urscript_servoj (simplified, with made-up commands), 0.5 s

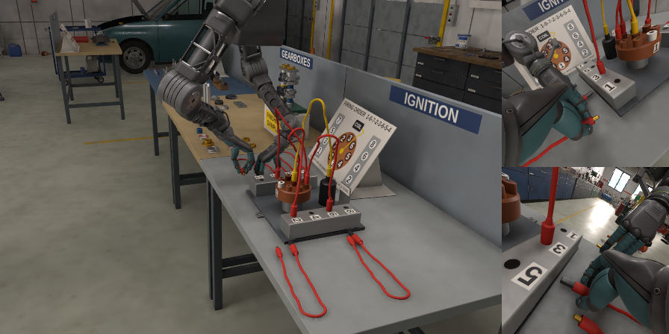R joints -11 17 -106 80 -58 -70 114, -73 43 815, -4 14 -99, 96 29 0, 27, tips 15 25 124, 21 68 125, 4 67 124, -12 69 122. L joints 38 19 -119 99 -111 64 98, 32 61 861, -1 14 -99, 100 10 1, 10, tips 15 -35 124, 21 -61 126, 4 -61 125, -13 -56 122. Torso joints 604. Base. Camera 101 1534 1500, -6 -92 -39, -100 6 2
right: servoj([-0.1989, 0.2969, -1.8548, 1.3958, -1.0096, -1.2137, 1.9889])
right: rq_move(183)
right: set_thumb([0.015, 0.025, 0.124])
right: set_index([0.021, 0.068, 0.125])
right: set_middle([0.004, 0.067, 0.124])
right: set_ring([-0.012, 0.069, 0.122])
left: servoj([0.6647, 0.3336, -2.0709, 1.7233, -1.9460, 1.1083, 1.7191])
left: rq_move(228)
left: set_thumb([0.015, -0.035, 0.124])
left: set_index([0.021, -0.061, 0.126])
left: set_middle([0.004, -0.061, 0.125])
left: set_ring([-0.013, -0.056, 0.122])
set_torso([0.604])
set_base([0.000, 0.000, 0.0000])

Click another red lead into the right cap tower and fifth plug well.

right: servoj([-0.1985, 0.2953, -1.8538, 1.3848, -1.0071, -1.2051, 1.9967])
right: rq_move(248)
right: set_thumb([0.015, 0.034, 0.125])
right: set_index([0.021, 0.059, 0.125])
right: set_middle([0.004, 0.062, 0.125])
right: set_ring([-0.012, 0.060, 0.122])
left: servoj([0.6650, 0.3347, -2.0710, 1.7259, -1.9468, 1.1084, 1.7207])
left: rq_move(255)
left: set_thumb([0.017, -0.057, 0.116])
left: set_index([0.020, -0.046, 0.121])
left: set_middle([0.004, -0.055, 0.122])
left: set_ring([-0.012, -0.055, 0.121])
set_base([0.000, 0.000, 0.0002])
